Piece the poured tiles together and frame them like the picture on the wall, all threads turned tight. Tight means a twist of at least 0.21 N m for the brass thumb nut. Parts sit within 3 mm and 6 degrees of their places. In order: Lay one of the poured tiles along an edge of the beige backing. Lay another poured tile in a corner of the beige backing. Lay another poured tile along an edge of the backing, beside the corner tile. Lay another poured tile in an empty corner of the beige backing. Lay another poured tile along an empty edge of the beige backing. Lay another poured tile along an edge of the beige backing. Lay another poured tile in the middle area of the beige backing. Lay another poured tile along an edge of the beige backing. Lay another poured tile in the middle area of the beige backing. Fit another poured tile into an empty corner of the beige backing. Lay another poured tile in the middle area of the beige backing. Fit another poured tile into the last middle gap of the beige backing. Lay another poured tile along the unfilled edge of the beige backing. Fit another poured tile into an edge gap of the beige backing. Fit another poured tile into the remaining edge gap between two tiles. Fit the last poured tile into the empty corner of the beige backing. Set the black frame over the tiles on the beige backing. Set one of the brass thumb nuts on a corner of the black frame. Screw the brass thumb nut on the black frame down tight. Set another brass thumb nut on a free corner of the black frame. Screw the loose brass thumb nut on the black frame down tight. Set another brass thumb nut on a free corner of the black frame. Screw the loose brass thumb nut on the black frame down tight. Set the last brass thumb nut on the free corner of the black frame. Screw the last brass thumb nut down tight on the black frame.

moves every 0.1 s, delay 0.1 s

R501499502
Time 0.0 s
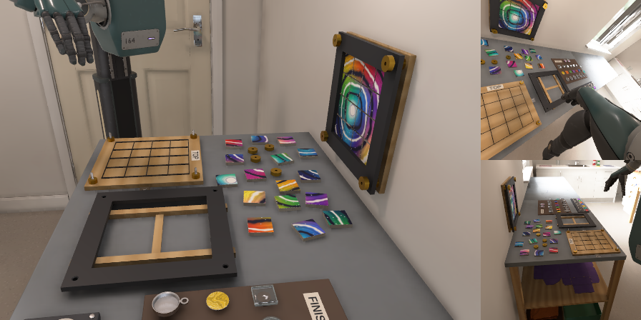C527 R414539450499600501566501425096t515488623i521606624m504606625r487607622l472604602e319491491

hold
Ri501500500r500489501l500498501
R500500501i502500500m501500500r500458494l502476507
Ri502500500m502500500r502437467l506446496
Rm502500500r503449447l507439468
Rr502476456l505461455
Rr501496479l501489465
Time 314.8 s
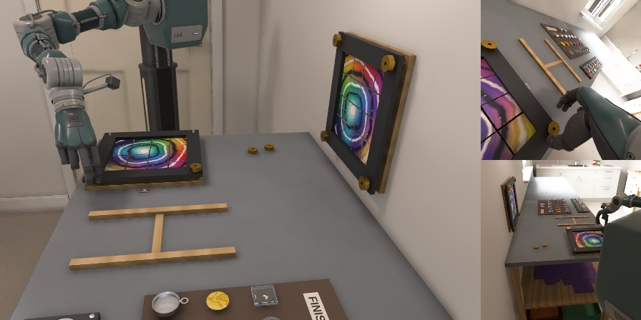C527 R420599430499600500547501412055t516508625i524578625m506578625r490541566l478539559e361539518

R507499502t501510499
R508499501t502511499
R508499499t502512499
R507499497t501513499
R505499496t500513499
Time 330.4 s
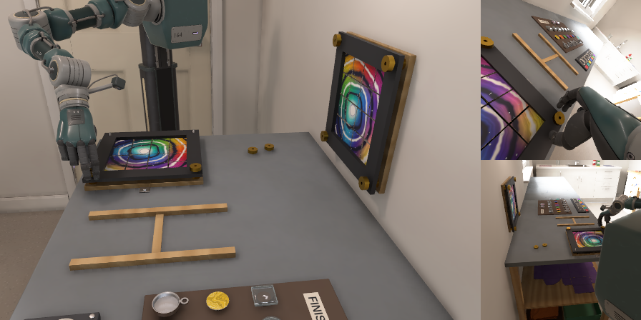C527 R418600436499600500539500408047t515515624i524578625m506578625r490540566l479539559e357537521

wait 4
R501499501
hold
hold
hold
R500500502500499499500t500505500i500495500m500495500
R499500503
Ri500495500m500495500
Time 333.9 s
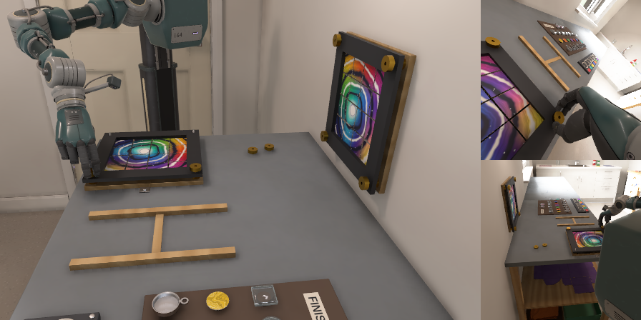C527 R418601436500600500541500409019t516533624i525566625m506567625r491541558l479540553e356536522

R501499502500511500500
R501499502500512500500
R500499501500513500500r500501499l500501499
R500499501500513500500
R500499501500513500500
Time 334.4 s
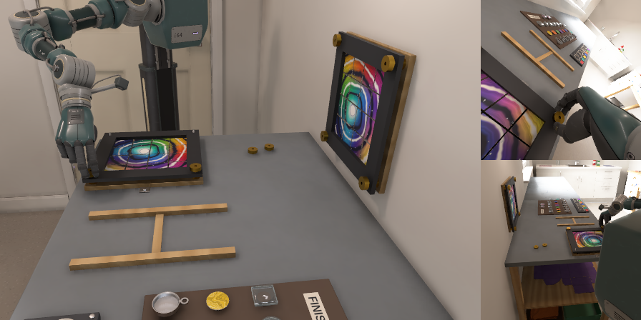C527 R418601436500600500523500403018t513533624i525565625m506567625r490542556l478542551e357537521

R500499501500513500500t507529487r500501499
R500499501500513500500
R500499501500513500500
R500499501500511500500t509529487i496486495m500485494
R499499501500508500500
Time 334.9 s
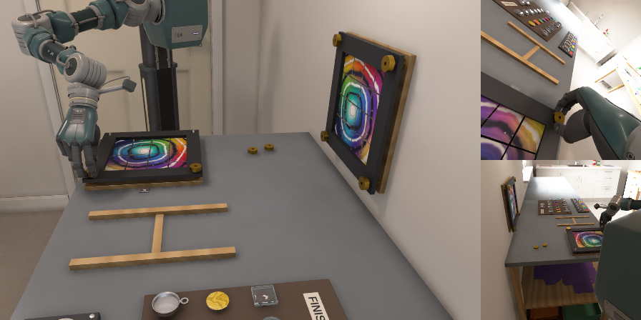C527 R418601436500600500502500400018t512533624i525565625m506568625r490543556l478542551e359539520

R499499502500505500500
R499499502500504500500
R499499502500505500500
R499499502500505500500t510529487
R499499502500505501500
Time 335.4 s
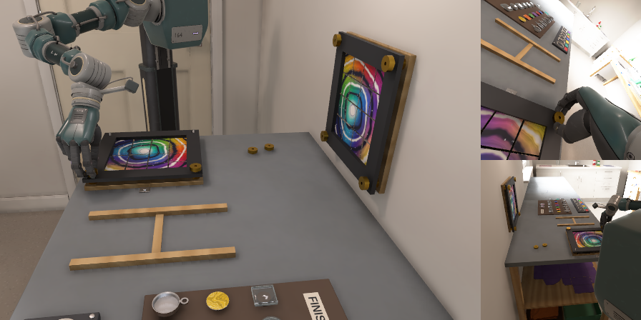C527 R418600436501600500493500400019t513533624i524566625m507568625r490543556l478542551e360540520

R499499502501504501500
R500499502501504500500
R499499502500505500500
R499499502500505500500
R499499502500505500500
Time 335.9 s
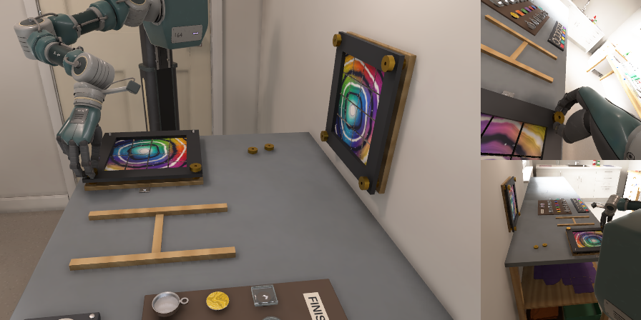C527 R418600436500600500486500401019t513533624i524566625m507568625r490543556l478542551e361541519

R499499502500505500500t510529487i497484495m499485494
R499499502500505500500
R499499502500505500500
R499499502500505500500
R499499502500505501500
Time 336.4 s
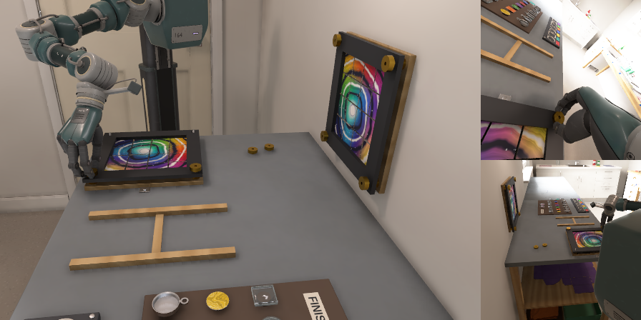C527 R418600436501600500479500402019t514533624i524566625m506568625r490543556l478542551e362542518

R499499502501505501500t511529487
R500499502500500500500
hold
hold
hold
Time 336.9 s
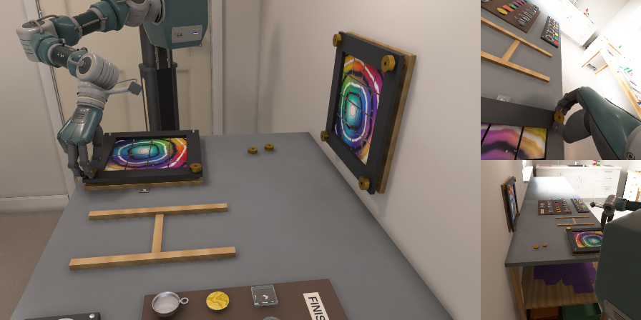C527 R418600436501600499477499403019t515533624i524566625m506568625r490543556l478542551e363543518

hold
Rt510527488i497485495m499486494
Rt505513496i499493498m500494498
Rt500499500i500501500m501500500
Rt500499500m500501500
Rt500498500i499502500m500501500
Rt501498500i499502500m500502500
Rt501496500i500503500m500503500
Rt501492500i500505500m500505500r500498504l501498502
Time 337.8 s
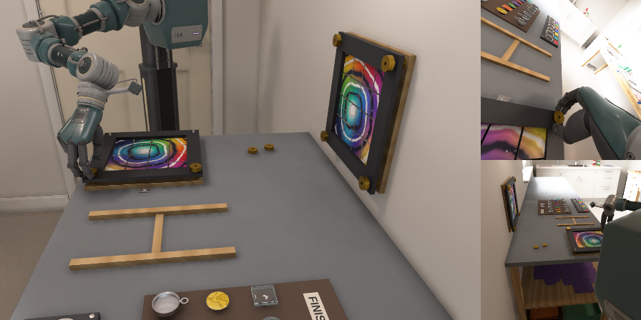C527 R418600436501600500477500403025t514530624i524569625m507570625r490543556l478542551e363543518

Rm500503500r500499503l501497504
Ri499501500m499500500r500498507l500499504
Ri500498500m500497500r500499504l500499503
Ri500498500
Rr500500502l500500502
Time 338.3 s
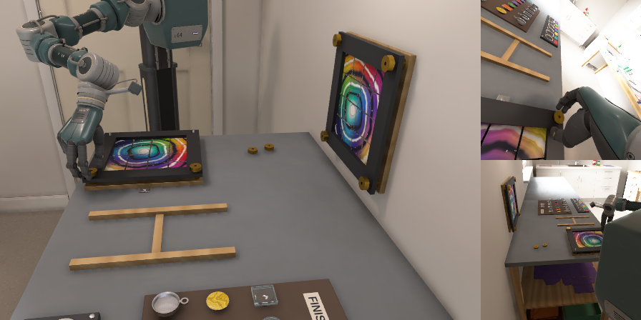C527 R418600436501600500476500403035t515523624i524573625m506573625r490540562l478540555e363543518

Rr500500502l500500502
Rr500500502
Rr500500502l500500502
R500499501500495500500t500499501i500501500m500501500r500500502
R500499501499480500500
R500499501499465501500t500499500l501500501
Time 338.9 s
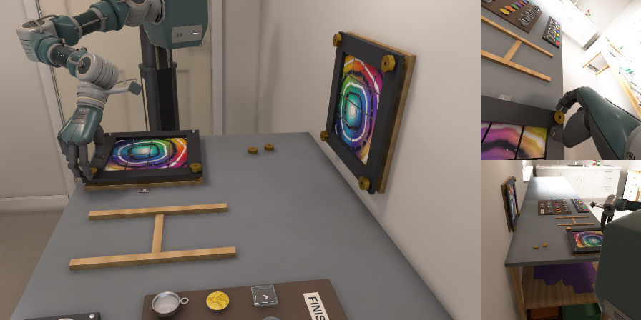C527 R418601436501600500481500402035t515522624i524572625m507572625r490540566l478539559e363543518

R500498502499457501500
R500498501499460500500
R500497499499476499500
R501497499
R501497500500498500500
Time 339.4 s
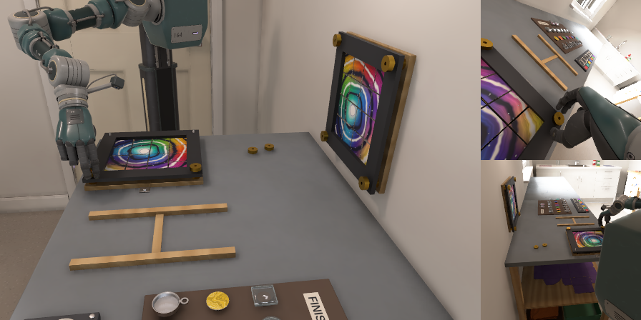C527 R418600435501600499536499407036t515521624i524573625m507572625r490540566l479539559e356537522

hold
hold
hold
R499500503m500499500
R498501504500500501500t500506499i499497499m500497499r500500499
R498501503t500502500i500498500m500497500r499500500
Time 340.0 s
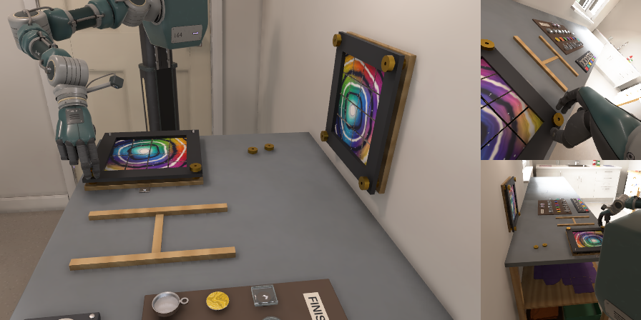C527 R418600435501600499537499407036t515521624i524573625m507572625r490540566l479539559e356537522

R499500502t500504500i500496500m500495500
Rt500502501i500497501
Rt500503500i500495500m500495500
Rt500504500i500495500m499500500
Rt500504500i500499500m500501500r501500500
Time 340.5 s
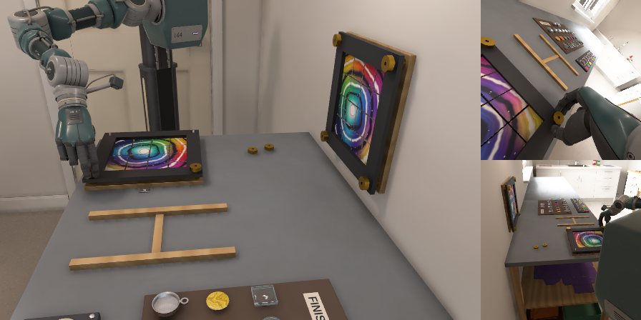C527 R418600435500600499537500407026t515526624i524568626m507568626r490540566l479539559e356537522

Rt500504500
Rt500504500
Rt500504500
Rt500504499i499495499m500496499
Rt501515495i499489497m499490497r500500498l500500498
Rt503526489i498483495m499485494r500500497
Rt503530487i498482494m499484493l501500497
Rr500500497
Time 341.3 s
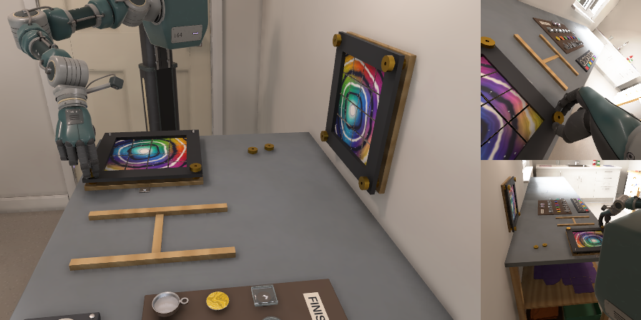C527 R418600436500600500537500407019t515532624i524566625m506567625r491540564l479539558e356537522

Ri497483494r500500497l501501498
Rt503522492i497487496m500488496l500500498
Rt502520492m500489496r499500497l500500498
Rl500500498
Rr500501497l500501498
hold
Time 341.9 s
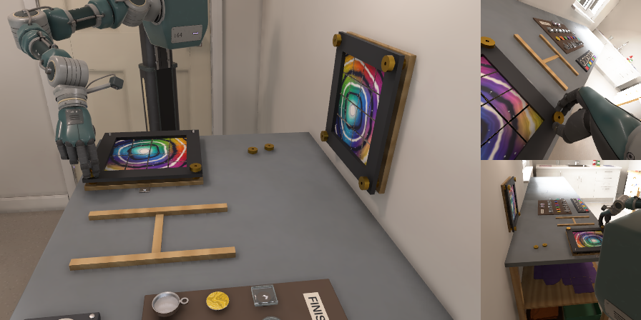C527 R418600436500600500537500407019t515532624i524566625m506567625r490540559l479540553e356537522

Rr500501498l500501498
R500499502500503500500
R500499502500508500500
R500499502500511500500r500501499l500501499
R500498502500512500500t504522492
R500498502500513500500t505526490i497485496m500487495r500502499
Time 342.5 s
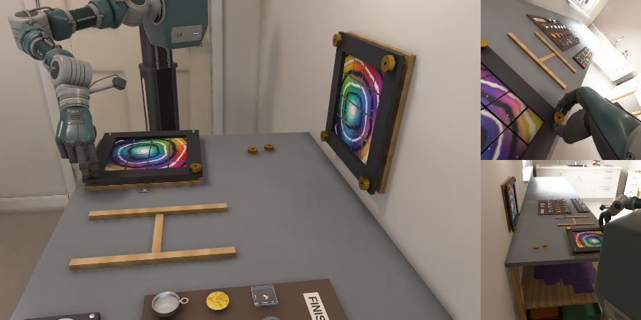C527 R418600436500600500529500404019t513532624i524566625m506567625r490541557l478541551e357537522

R500499501500513500500t507528488i497484495m500485494
R499499501500513500500t508530487i497483494m499484493
R499499502500513500500
R499499502500511500500t510530487m499483493r499500500
R499499502500508500500
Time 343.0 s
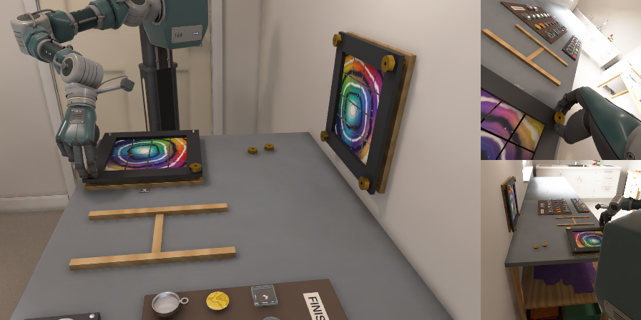C527 R418600436500600500508500400018t510533623i525564625m506568625r490543556l478542551e358539521

R498499502500506500500
R498499502501506500500t513530487
R498499502501505501500
R497499501500505501500
R497499502500507501500
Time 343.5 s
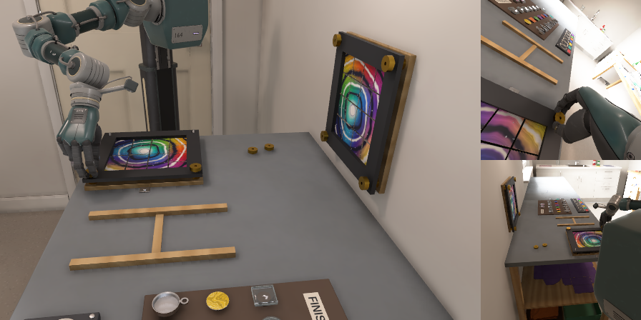C527 R419600436501600500498500400018t516533624i525563625m508569626r490543556l478542551e360540520

R497499502500510500500
R497499502500511500500t507529487m498481492
R500499502500497500500
hold
Rt503526489i497488496m498480492
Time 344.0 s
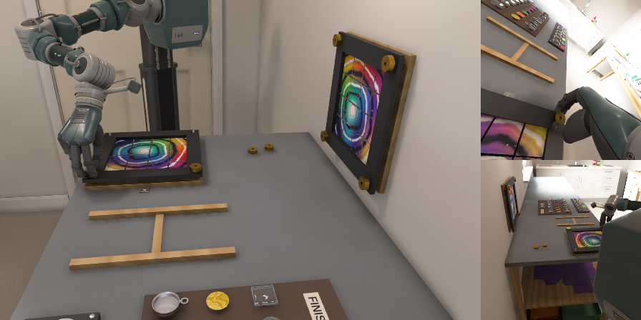C527 R419600436501600500490500401015t519535623i524562624m507569626r490543556l478542551e361542519

Rt497522490m499480492
Rt493514493i498489496m499484493
R500498503500500500500
Rt493509496i498488496m499483494
hold
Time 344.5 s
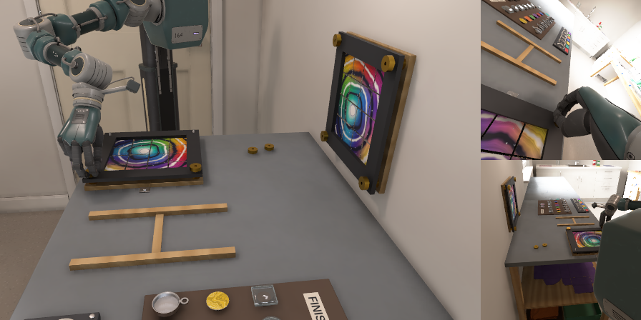C527 R420600435501600499494500400000t526552617i523559624m505566625r490543556l478542551e360541519

Ri499487496
Rt496508496i499488495
Rt493495502i500497498m501492496r500499502l500499501
Rt490475507i500511501m501505499r500499503l501499504
Rt490466507i501515502m501512500r500499506l501498508
Rt488463506i501515501m501513499r500499505l501498506
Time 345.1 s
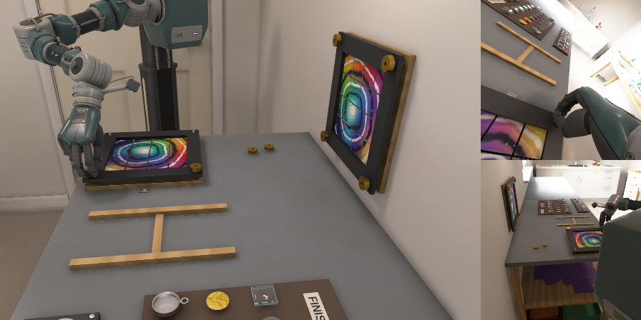C527 R420600435502600499494499400006t524545619i523564625m506568625r490542558l478541553e361542519

Rt491470502i500510500m501509500
Rt497490501m500503500r500500502l500500502
Rt501500500r500500502l500500502
Rm500499500r500500502
Rr500500502
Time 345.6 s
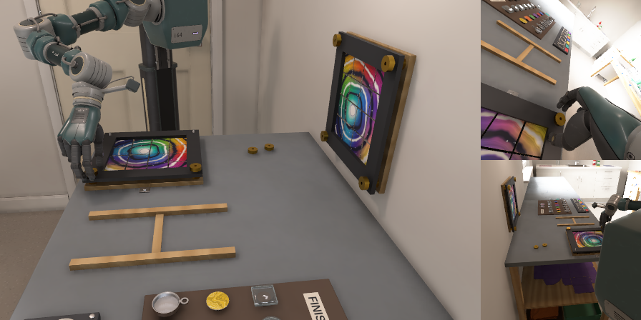C527 R419600435501600500494500400049t514513624i523577625m506578625r490541564l478539559e361542519

R500499502500494501500
R499500502500478501500t500501500r500499501
R497500502499465501500
R497498502499472500500
R499497502499487500500
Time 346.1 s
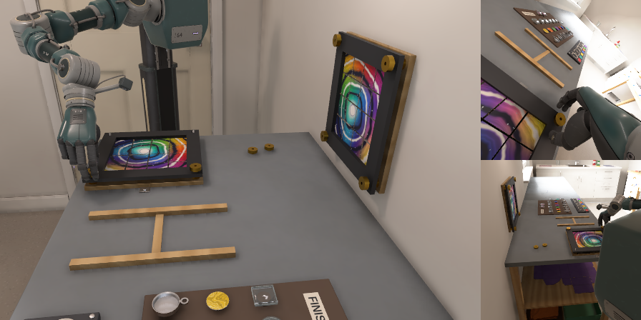C527 R419600436500600500525500403047t515516624i523578625m507578625r490540566l478539560e358539521

hold
hold
hold
hold
R497499501t500502500i500497500m500497500
R495500501501500500500t500505500i500495500m500495500
